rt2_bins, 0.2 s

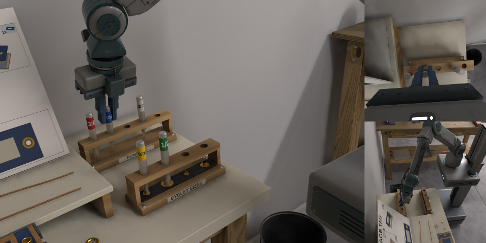R 539 410 104, 28 1 -96, 6 -100 0, 14. Camera -175 662 448, 76 -47 -45, -55 -83 -6

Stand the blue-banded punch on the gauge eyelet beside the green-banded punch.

0 127 128 133 128 128 128 255
